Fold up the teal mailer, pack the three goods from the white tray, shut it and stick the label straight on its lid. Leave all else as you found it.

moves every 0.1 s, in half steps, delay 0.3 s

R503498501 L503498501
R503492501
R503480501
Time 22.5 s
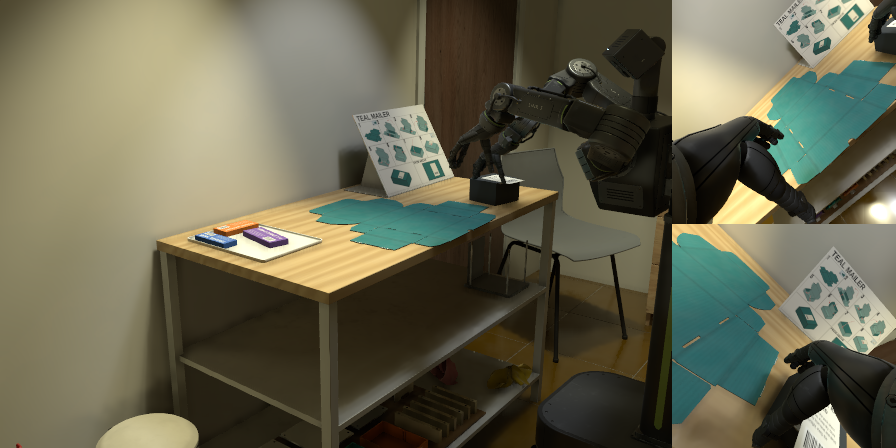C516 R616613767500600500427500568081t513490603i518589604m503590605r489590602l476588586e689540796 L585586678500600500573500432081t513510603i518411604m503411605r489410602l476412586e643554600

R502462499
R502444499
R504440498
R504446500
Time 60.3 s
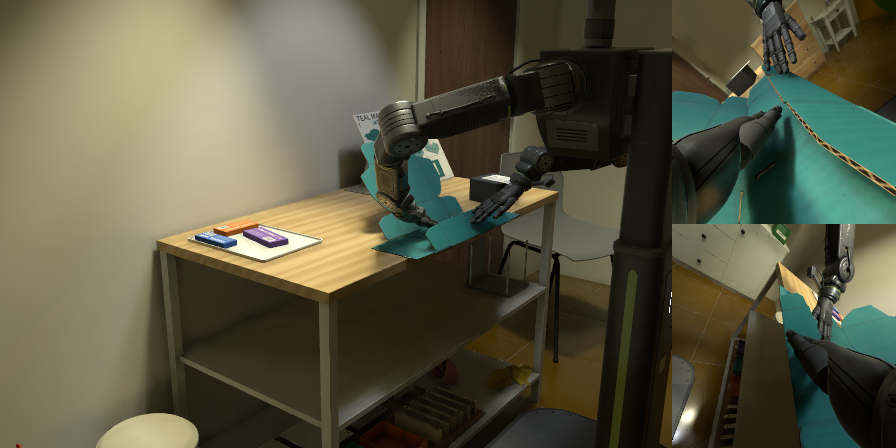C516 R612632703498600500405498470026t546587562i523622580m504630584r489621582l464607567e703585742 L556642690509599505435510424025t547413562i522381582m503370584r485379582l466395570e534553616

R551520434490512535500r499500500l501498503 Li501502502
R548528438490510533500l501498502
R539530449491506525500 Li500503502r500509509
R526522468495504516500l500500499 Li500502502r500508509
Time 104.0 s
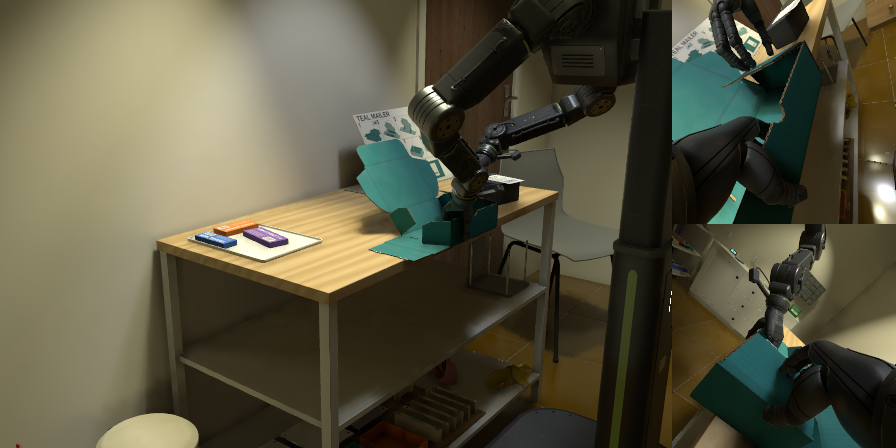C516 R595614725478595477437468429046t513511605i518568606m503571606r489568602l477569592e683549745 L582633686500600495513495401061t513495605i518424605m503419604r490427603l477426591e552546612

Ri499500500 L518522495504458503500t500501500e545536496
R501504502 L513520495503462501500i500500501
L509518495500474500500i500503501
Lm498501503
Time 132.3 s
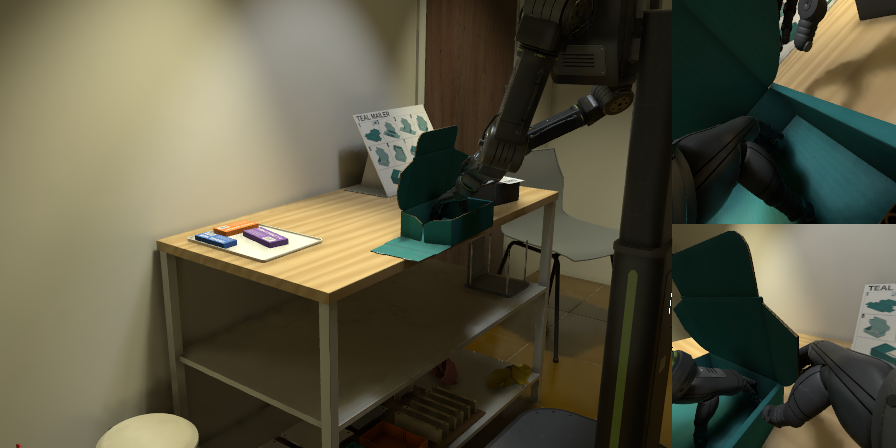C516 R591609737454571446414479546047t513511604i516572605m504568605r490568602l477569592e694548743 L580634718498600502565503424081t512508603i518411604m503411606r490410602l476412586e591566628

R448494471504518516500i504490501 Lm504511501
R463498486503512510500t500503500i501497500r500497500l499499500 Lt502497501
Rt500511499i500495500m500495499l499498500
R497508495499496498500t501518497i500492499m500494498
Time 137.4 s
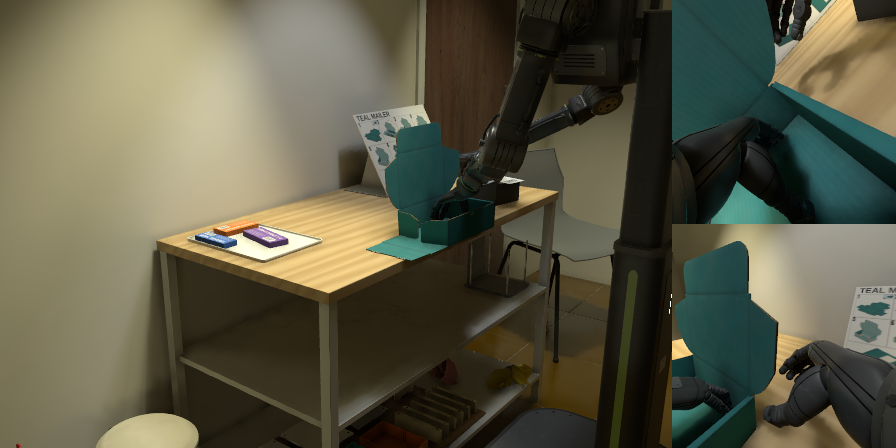C516 R587609751453571447414477545044t512511605i517567605m503568605r490568602l477570592e688548745 L581634718498600502565503424081t513508603i518411604m503410605r490410602l476412586e591566628

R495502503
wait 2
R496502500
hold
Lt498499500
R499502498 Lm500497500
R505506488
R516508475
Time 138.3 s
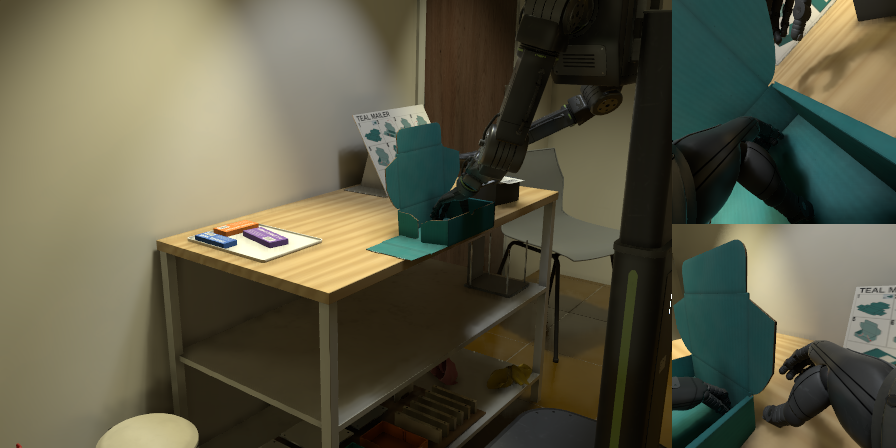C516 R587610751453571447414477545044t512511605i517567605m503568605r490568602l477570592e687548745 L581634718498600502565503424081t512508603i518411604m503410605r490410602l476412586e591566628

R526508461499500498500
R536504453499502498500
R538504448498504496500
R532506451496504497500 Lm499497501
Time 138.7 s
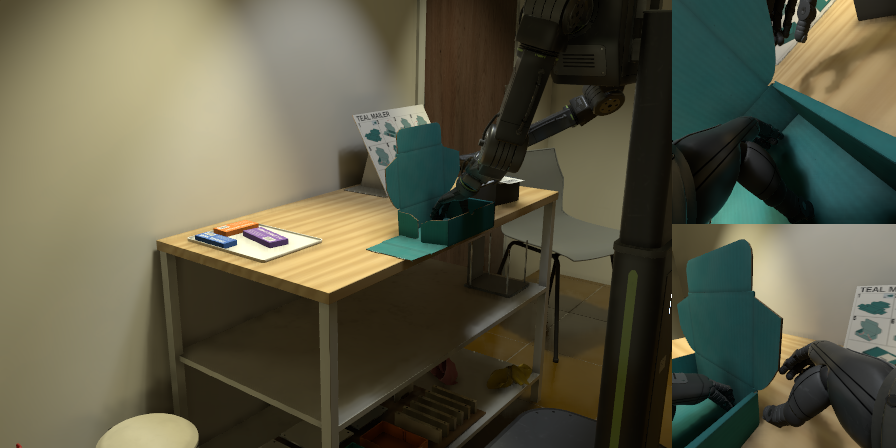C516 R589610748453571447414477545044t512511605i517567605m503568605r490568602l477570592e689548744 L581634718498600502565502424081t513507603i518411604m504410605r490410602l476412586e591566628

R523506458496504497500 Lt498499500
R512506468496502497500
R504504482i501497500
hold
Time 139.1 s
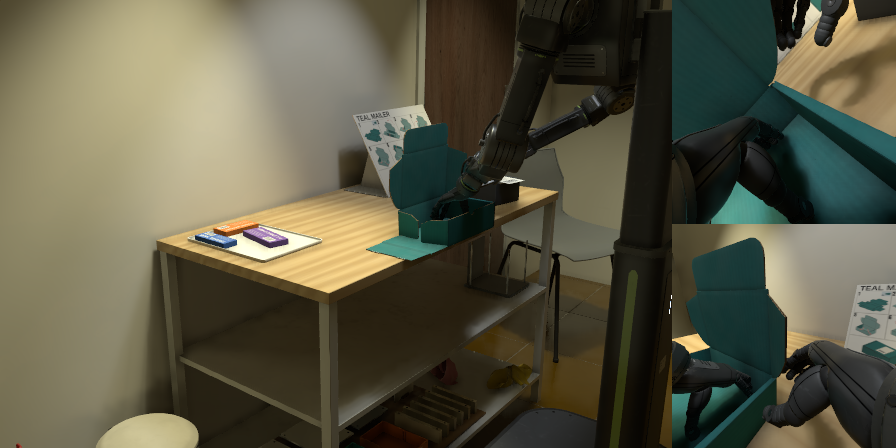C516 R595611740453571447414478547045t512511605i517569605m503568605r490568602l477570592e696548743 L581634718498600502565502424081t513507603i518411604m503410605r490410602l476412586e591566628

R498502496i501495500 Lt499499500
hold
Lm499498500
Ri501494499
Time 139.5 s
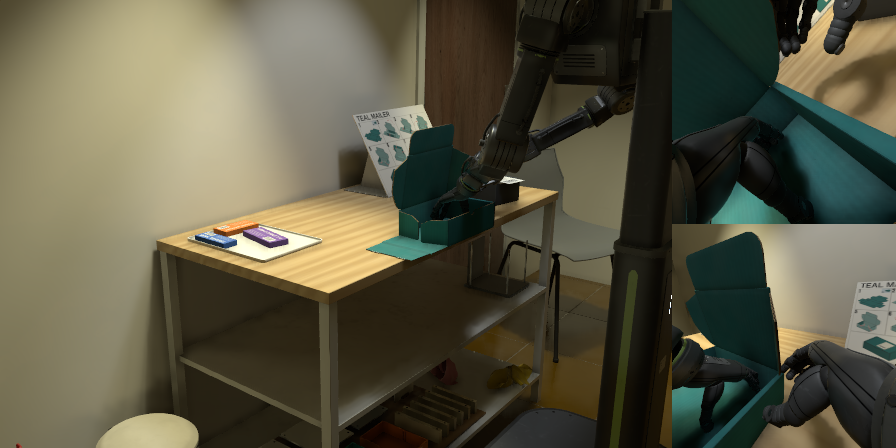C516 R596611737453571447415480548045t512511605i517570605m503568605r490568602l477570592e698548742 L581634718498600502565503424081t513507603i518411604m503410606r490410602l476412586e591566627

R495500496
R491498487500502500500i501494499
R484494475500506500500i501494500
R468488463499512503500 Lm500498500
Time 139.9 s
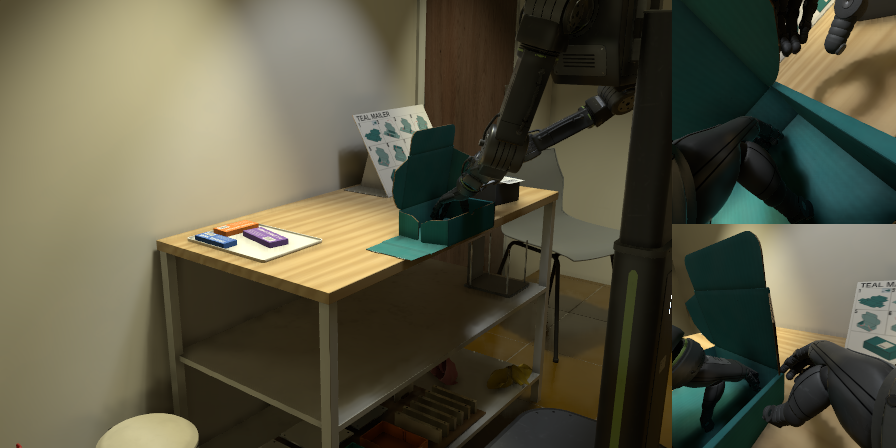C516 R597611737453571447415480548045t512511605i517569605m503568605r490568602l477570592e699548742 L581634718498600502565503424081t513507603i518411604m503410606r490410602l476412586e591566627

R453482460500518509500 Lt500499500
R439482463504524516500i502499500
R436484474506528519500 Lm500499500
R442488486505526518500i501502500
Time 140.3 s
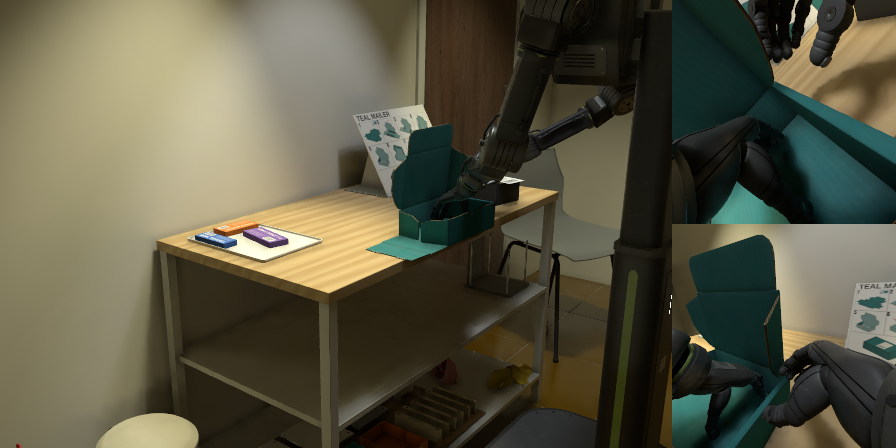C516 R594610733450570449417479552042t512511605i517564605m503568605r490568602l477570592e699548741 L581634718498600502565502424081t512507603i518411604m503410605r490410602l476412586e591566627

R453492498505520513500i501504501
Ri500505501 Lm499499501
R488500504501502502500i500506501
R513502502497492495500i500506500
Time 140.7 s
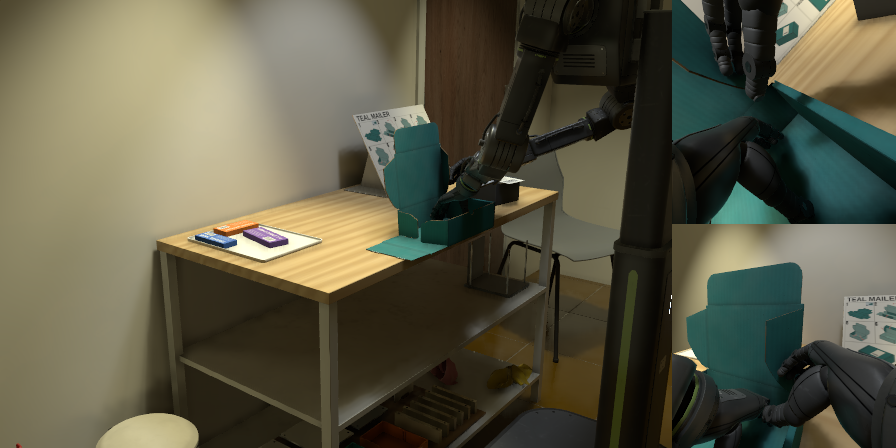C516 R584607729437566459428470563041t512511605i518562605m503568605r490568602l477570592e697557731 L581634718499600501565502424081t513507602i518411604m504410605r490410602l476412586e591566628

R538504498496484488500i500507500 Lm499500502
R564500488494478485500
R580494475496478484500i499504500
R577490470495482487500
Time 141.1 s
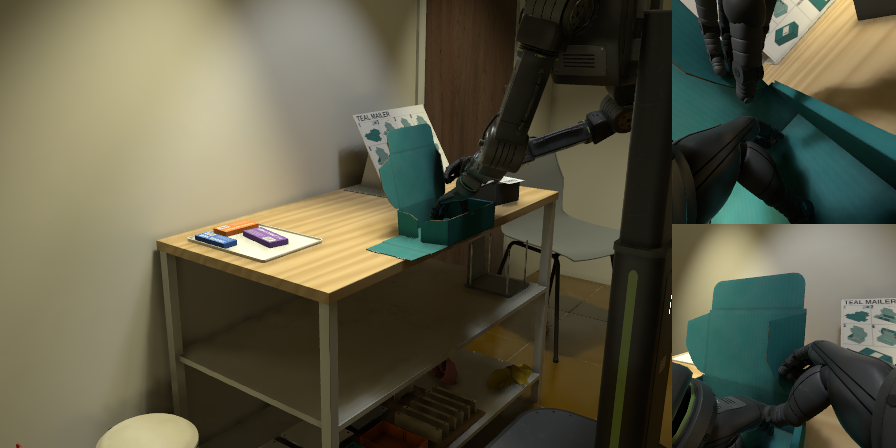C516 R584607729436565460429469563043t512511605i518566605m503568605r490568602l477570592e695559728 L581634718499600502565502424081t513507602i518411604m504410605r490410602l476412586e591566628

R561490469497488490500
R535494481496492493500i500499500
Ri500497500 Lm499500501
R502502499499498498500
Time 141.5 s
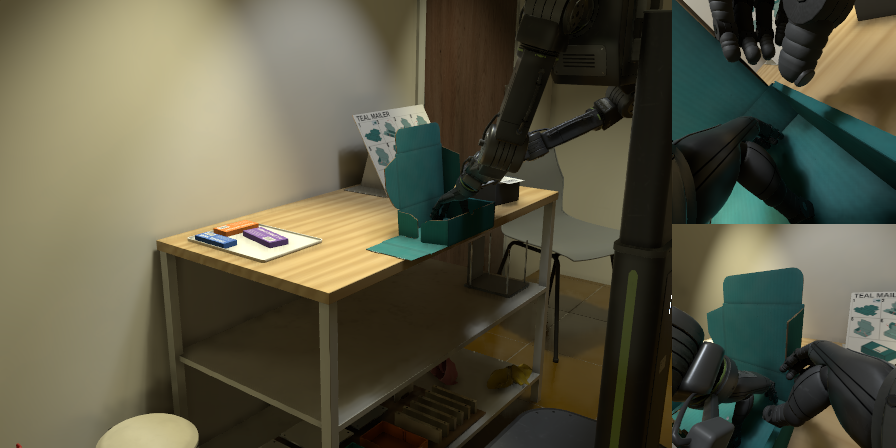C516 R597606725446569452420477555046t512511605i518571605m503568605r490568602l477570592e703549737 L581634718498600502565502424081t513507602i518411604m504410605r490410602l476412586e591566628

R496502502
hold
Rt500496500i500504500m500504500r500504500l500504500 L494518494
R499500498t500490500i500510500m500510500r500510500l500506499 L496512493
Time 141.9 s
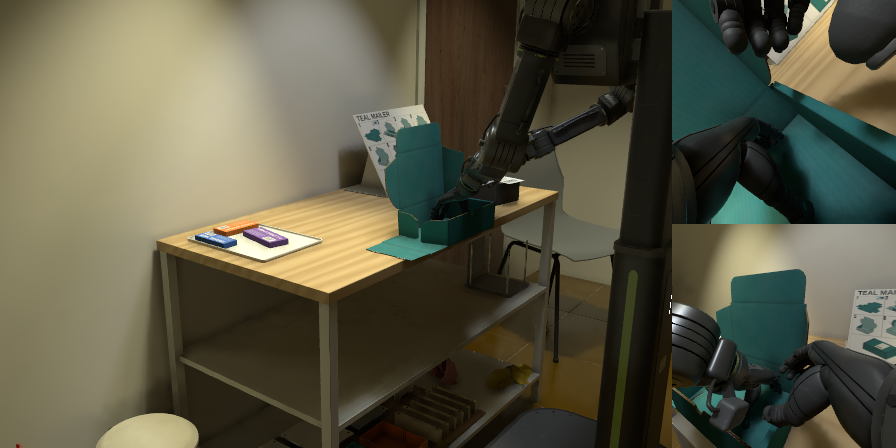C516 R600605723449570450418479554044t512511605i518568605m503568605r490568602l477570592e706546739 L581634718498600502565502424081t513507602i518411604m504410605r490410602l476412586e591566628

R502498495t500485500i500514500m500515500r500514500l500509497 L497504490m498500502
R507496492i500512500r500511500l500509497 L497486486
R513494486r500507500l500506498 L496464480t500502501
R516492482i500502500 L494434467t500504501m499502501
R519490481r500501500l500502499 L489412454m501501499e467498443
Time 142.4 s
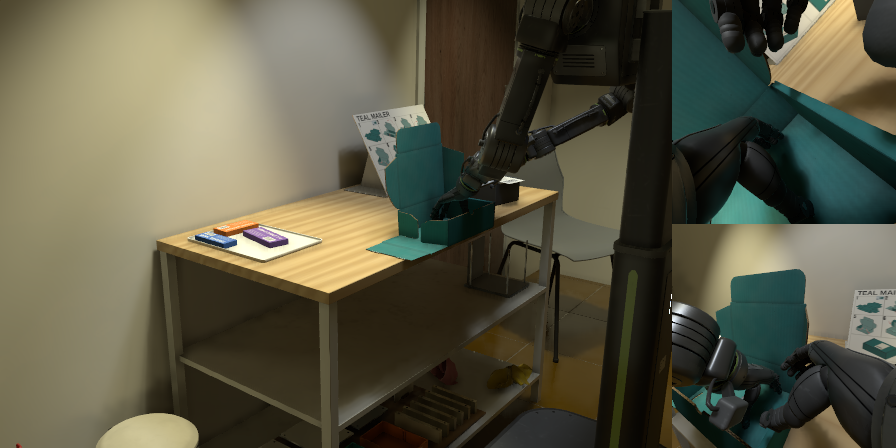C516 R600605723449570450418479554062t512502605i518577605m503577605r489577602l477576591e707546739 L581634717499600501565502424081t513507603i518411604m504409605r490410602l476412586e591566627

R516492482 L484402438500502500500t500502500e458494427
R509494488 L478408426503508501500
R500498491504496498500 L473426412509516504500
R492500489510490497500 L466450400515524506500
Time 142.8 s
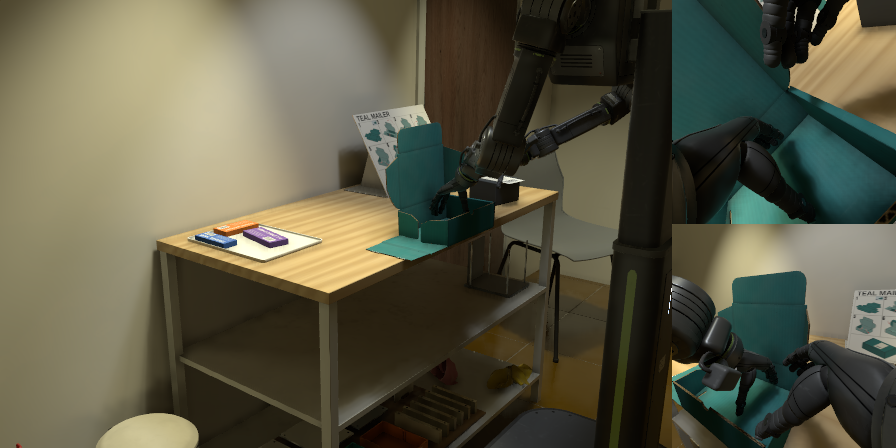C516 R602604721449570450418479554076t512495605i518584605m503583605r489584602l477583589e709545738 L579625713500600500565500424081t513510603i518411604m502411607r490410602l476412586e588567621

R482502484517482493500 L465474389520532507500
R481504481525476491500e437464568 L464488383523538508500
R476506481530470488500e419456578 L464494379524540510500
R475506479532468487500 L465496378526540511500
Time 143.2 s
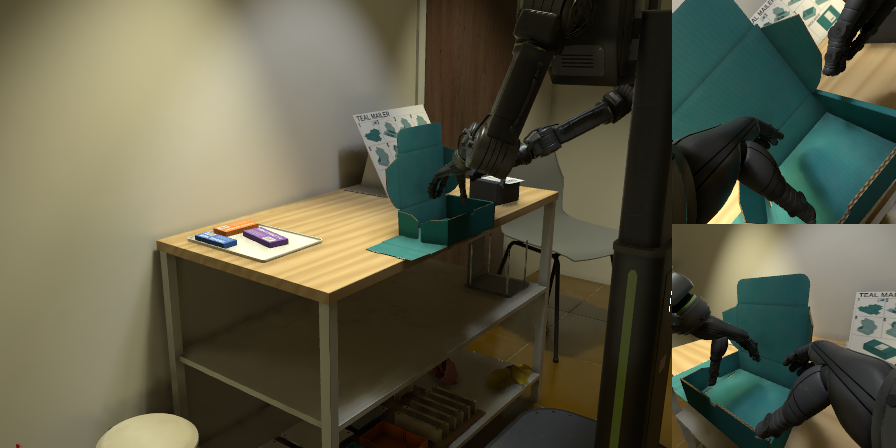C516 R603604719451571450417479552076t512495605i518584605m503583605r489584602l477583588e709544740 L575611700498600504559505420081t512511603i518411604m503411606r490410602l476412586e580564604

R475506479533466485500 L465498378526540511500
R476506477533466485500 L466498379526542511500
R476506477533466485500 L468500378524542510500
R474508478534466486500 L471506379523540508500
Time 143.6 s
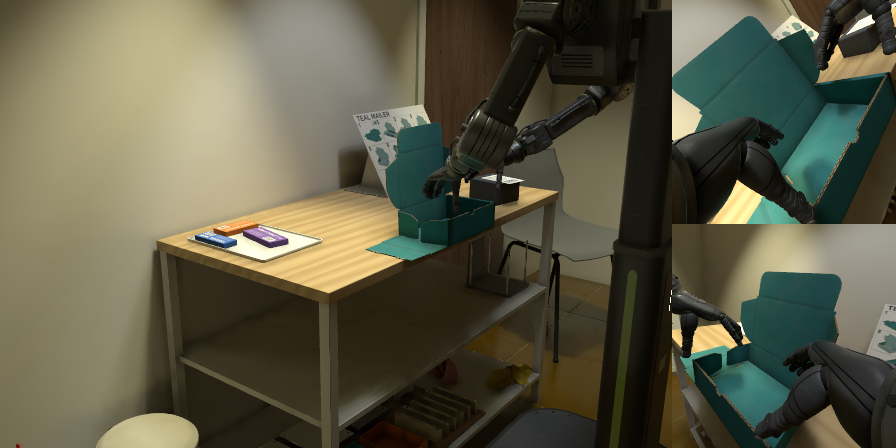C516 R599605716462581455409477534076t512495605i518584605m503583605r489584602l477583588e697538751 L568610681495598519540519410081t512511603i518411604m503411606r490410602l476412586e571552579

R474508478534466486500 L476522381519532506500
R473508476535466485500 L486542382514524504500
R475506475533466485500 L496562384507514505500
R475506475533466485500 L503576389
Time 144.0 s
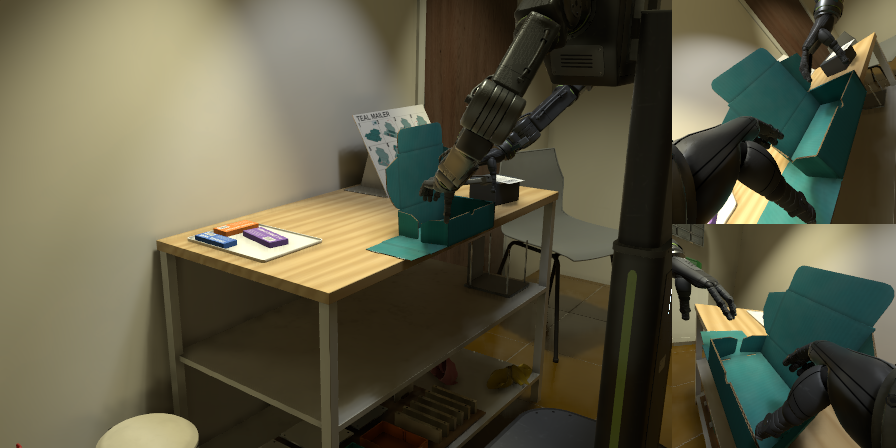C516 R595606713478591466403480512076t512495605i518584605m503583605r489584602l477583588e681531759 L562610661495594534516535408081t512511603i518411604m503411606r490410602l476412586e571538562

R476508477533466485500e377446492 L505580397501502502500
R475514479532468487500e380452481 L508576409
R473528487528472489500e396470472 L506558431
R473546496520478491500 L506540453
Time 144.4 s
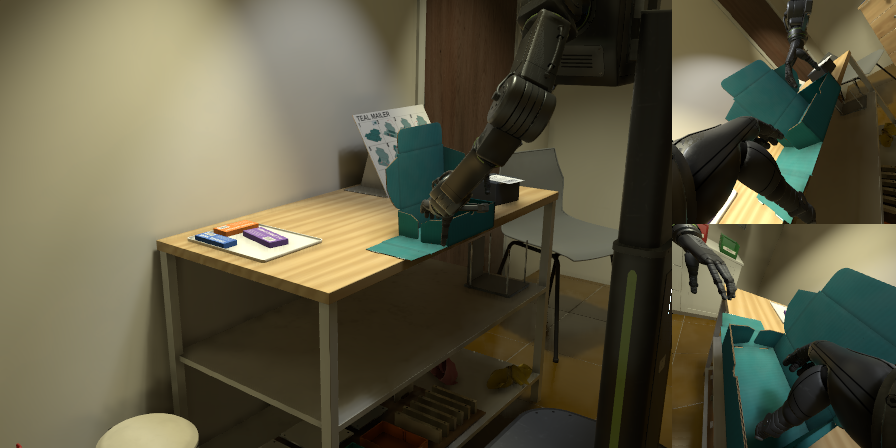C516 R591608709491598481401489489076t512495605i518584605m503583605r489584602l477583588e662524762 L560618642497591541505541409081t512511603i518411604m503411606r490410602l476412586e582537555

R474570507512486493500 L505520477
R476584515
R482588517
R485578515501500502500
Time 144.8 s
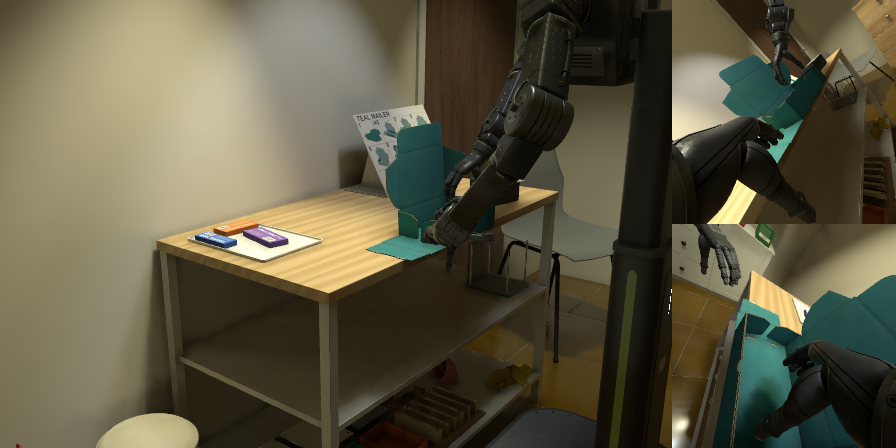C516 R586613707500600497404499471076t512495605i518584605m503583605r489584602l477583588e644519758 L560629629498591541505541409081t512511603i518411604m503411606r490410602l476412586e589541555

R491562509
R497548504
R501538502
R503530501
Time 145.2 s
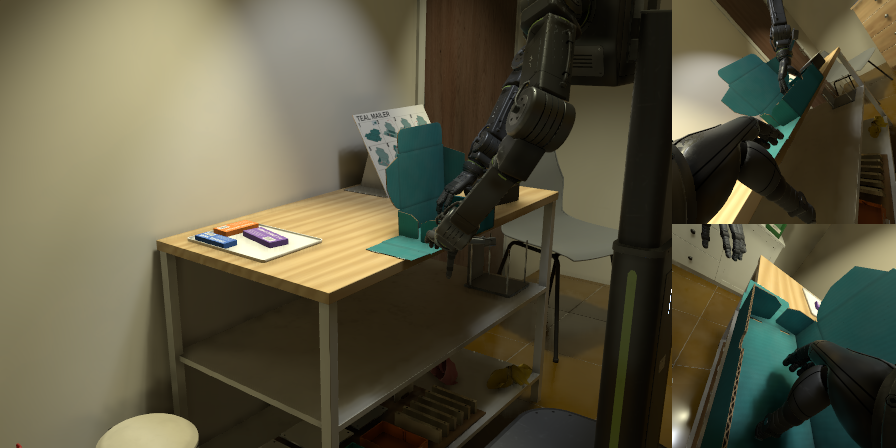C516 R582627710502600500405502468076t512495605i518584605m503583605r489584602l477583588e641528752 L561630628498591541505541409081t512511603i518411604m503411606r490410602l476412586e589541555

R504522500
R504524500
Rt501500500m500502502
L498500501
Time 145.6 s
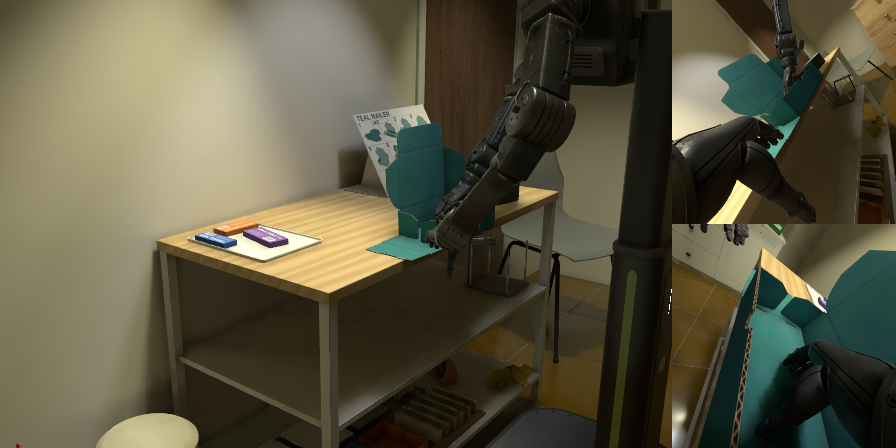C516 R581634710500600500405500468075t512495605i518584605m503583604r489584602l477583588e642534748 L561630628497591541505541409081t512511603i518411604m503411606r490410602l476412586e589541555

Rm501503503
hold
Rt502501500m501504503
hold
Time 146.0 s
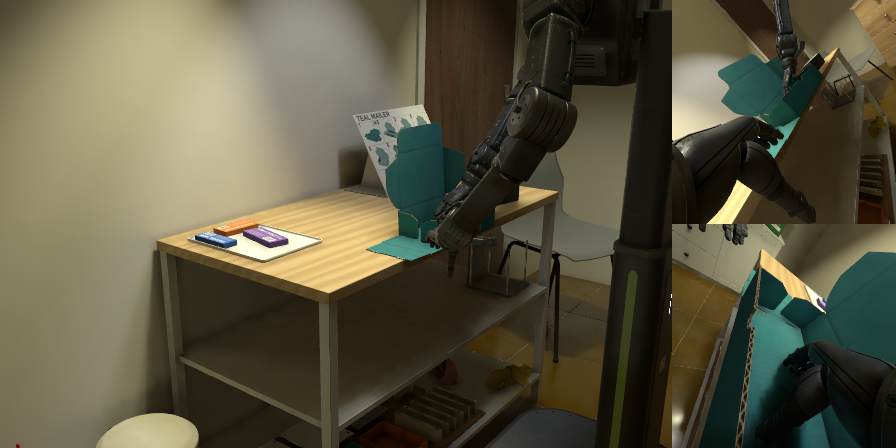C516 R581634710499600500405499468076t512494604i517583605m503582604r489584602l477583588e643535748 L561630628497591541505541409081t512511603i518411604m503411606r490410602l476412586e589541555

Rm501505503
L496500505
Rt502502501m500506503
L496500505
Rm500507503
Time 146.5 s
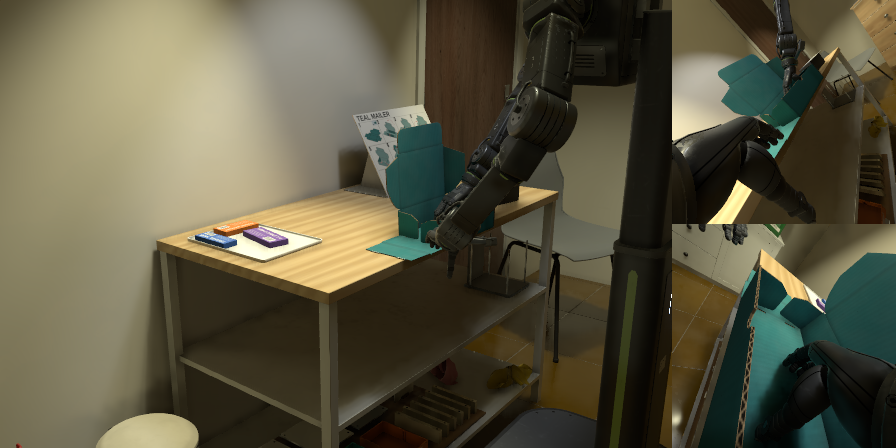C516 R581634710498600500405498468076t512494604i518583605m503582604r489584602l477583588e643535748 L561630628497591541505541409081t512511603i518411604m503411606r490410602l476412586e589541555

Rt502502501
hold
Rt502502500m500508502
Rt502502500m500509502 Lt506497501i500497499m500499499
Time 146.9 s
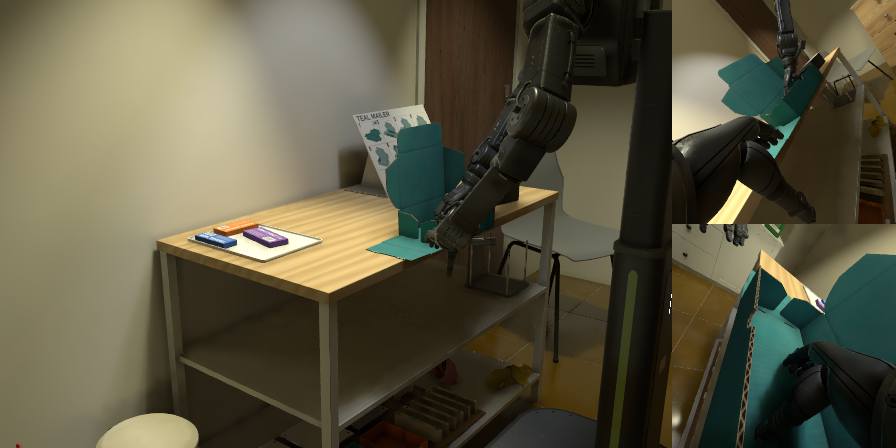C516 R581634710498600500405498468075t512494604i518583605m503582605r489584602l477583588e643535748 L561630628497591541505541409081t512511603i518411604m503411606r490410602l476412586e589541556

Lt531478501i501491496m500492498r500497499l500499500
Rm500509501 Lt549452489i503478487m501482496r499490496l498496498
Lt543430472i504474481m501470487r497477487l495492494
Rm500510501 Lt510425460i503480484m501471484r496474483l492487489
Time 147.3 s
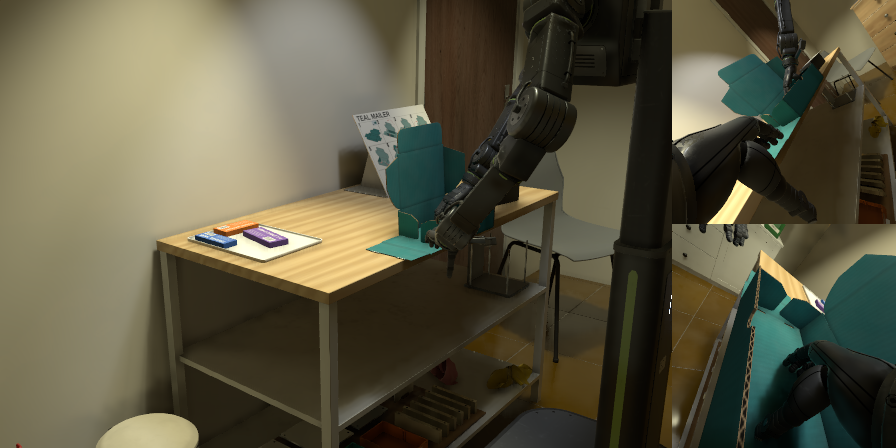C516 R581634710497600500405497468075t513495604i518583605m504582606r489584602l477583588e644535748 L561630628497591541505541409081t516509604i518409604m503410605r490410602l476412586e589541556

Lt485445468m500481486r497484488l492487488
Li501495495m500491491r498492493
Rm500510501 Lt491491494i501498497r499495495
Rm499511501 Lt496496498i501496495m500498498r500497497l499498497
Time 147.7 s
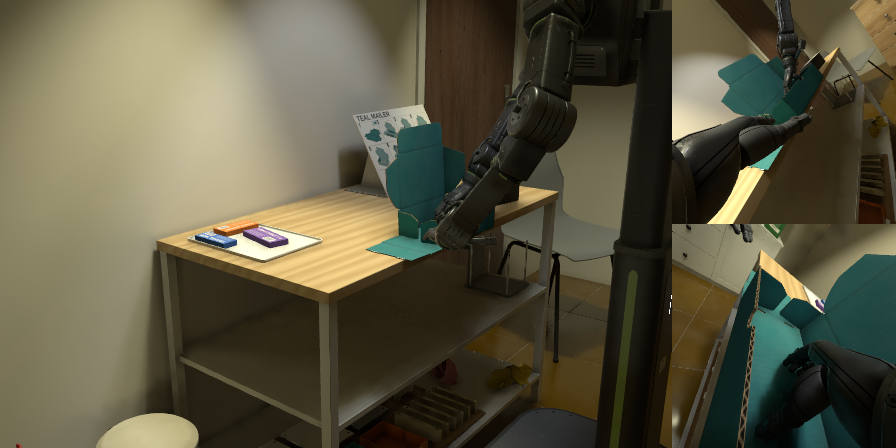C516 R581634710498600500405498468075t513495604i518583605m504582605r489584602l477583588e644535748 L561630628497591541505541409038t564432574i521385588m504377592r486385588l471404580e589541555

L497516499t497498499r500498498
L498538492t497499501l500500499
Rm499512500 L498572488t499499500l499500500
L496602484l499500500
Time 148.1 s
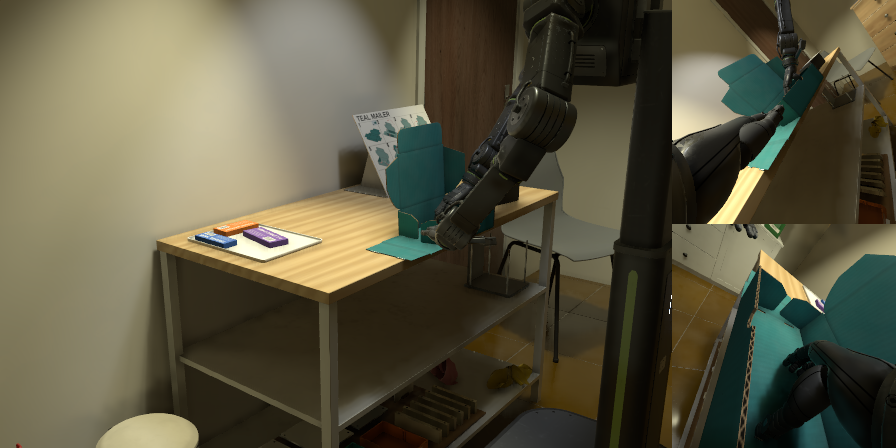C516 R581634710498600500405498468075t512495604i518583605m504582605r489584602l477583588e644535748 L561630628497591541505541409025t549414563i522381584m504371585r485379583l467398573e589541555

L488608499l500500499
L480592522t501500500l500499499
Rt503502501m500512500 L469558544t499500500l500498498
L463528557t499500500l500498498
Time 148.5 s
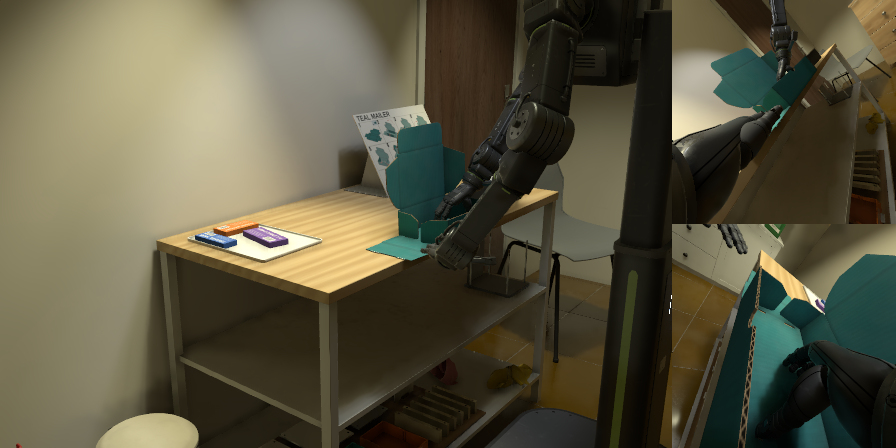C516 R581634710498600500405498468075t512495604i518583605m503583605r489584602l477583588e644535748 L561643626497591542505542409025t547413562i522380582m504371586r485378582l466399574e590548562

L466508550t498499500l500499498
Rt503501500m500513500 L475500538l500499498
L485498522
Rm499513500 Ll500499498
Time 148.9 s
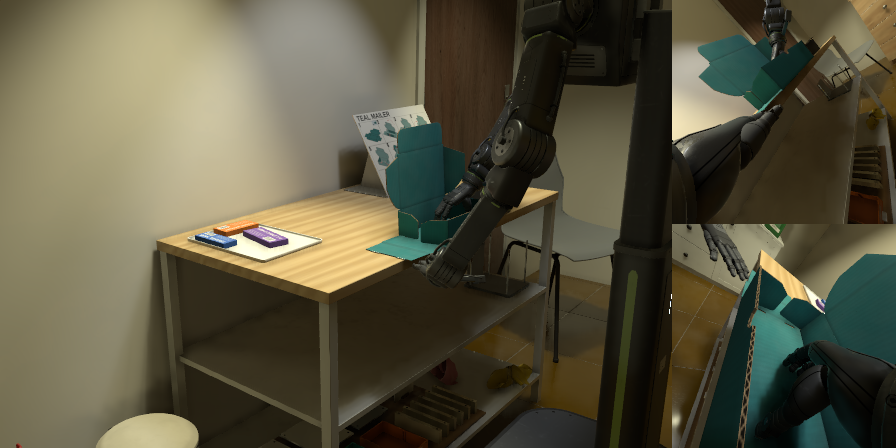C516 R581634710498600500405498468075t513496605i518583605m504583605r489584602l477583588e644535748 L556652633497591541505541409025t547413562i522380582m504371586r485378582l467397572e588558577

L492494502t501500500
L487484498499502498500
L481468494497506499500
L475452495497510499500t498499500
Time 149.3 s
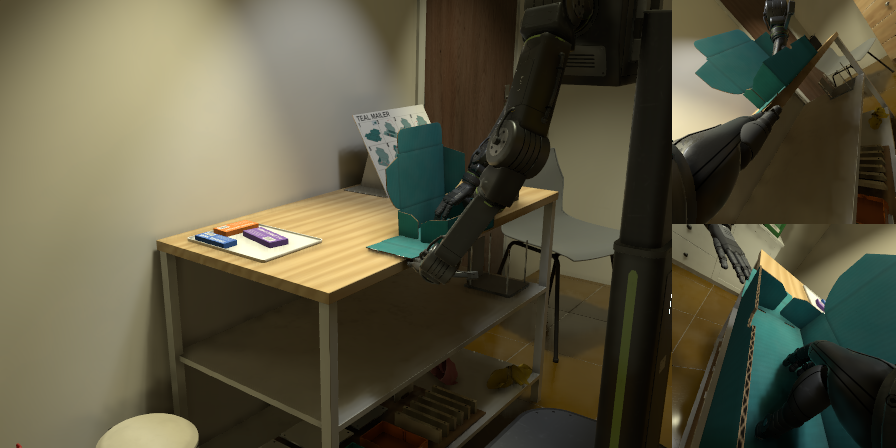C516 R581634710498600500405498468075t513495604i518583605m504583605r489584602l477583588e644535748 L554652636497591541505541409024t546412562i522380582m504371586r485379582l467398573e586559579

Rm499513500 L470438500496514500500t497499500r498499498
Rt503500501 L469430510495520498500r499499499
L469426523493526499500t499500500
Rm499514499 L470422537489532501500t502501500m499499498e430444481
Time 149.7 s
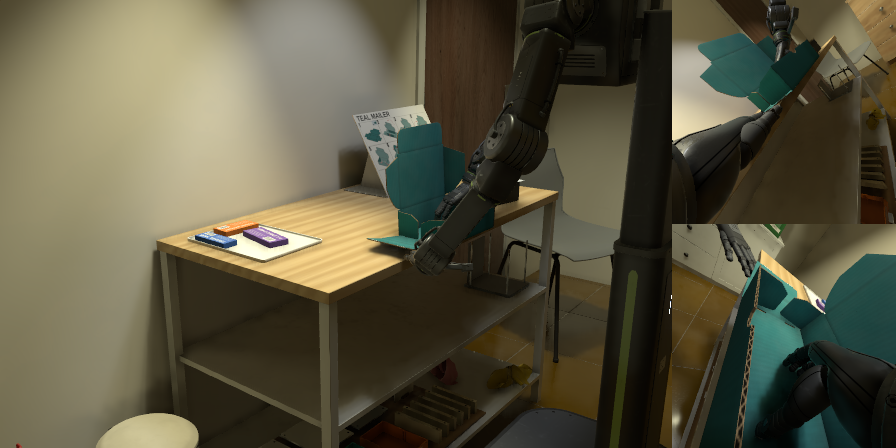C516 R581634710498600500405498468075t513496604i518583605m503583605r489584602l477583588e643535748 L551646635499592540502540408024t547412562i522380582m504372587r485379582l467398573e583555575

R503524501 L473420547485534501500i499497497m500499499
Rt503500500 L479418553480538502500
L483420557477538503500i500497497
Rt503500499m500515500 L486426562476538506500i500498497
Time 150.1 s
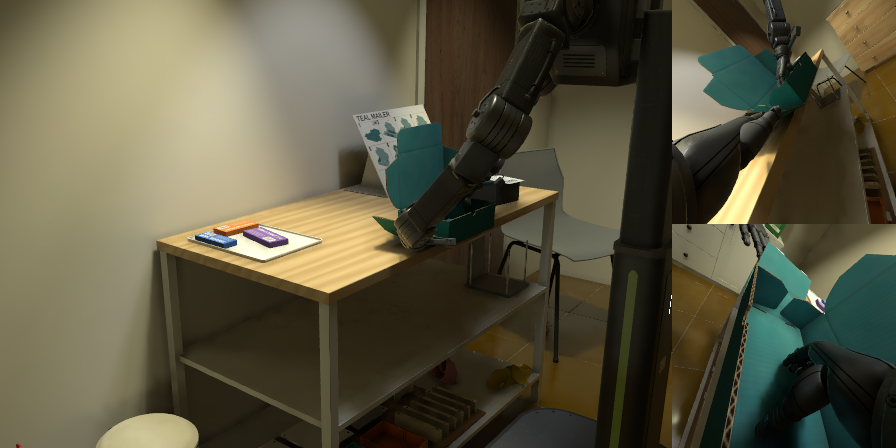C516 R581634710498600500405498468075t513496605i518583605m503583605r489584602l477583588e644535748 L547634639504594534487534407023t546412562i523382584m503372586r485378581l467398573e573546569

L492432568477538508500i500498497
L495440575477538508500
Rt502500500 L498448572478534510500i500499498
L498460563481528508500i500499499
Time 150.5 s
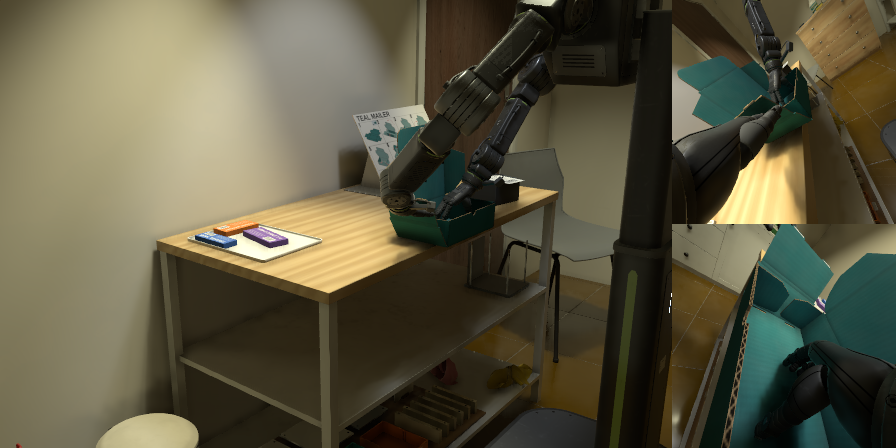C516 R581634710498600500405498468076t513495604i518583605m503583605r489584602l477583588e643535748 L544620648507598520465521409025t547413562i522379581m504372586r485378581l467398573e559535570

L498474542488518507500
hold
Rm499515500 Li501498498m499498498
L497500504
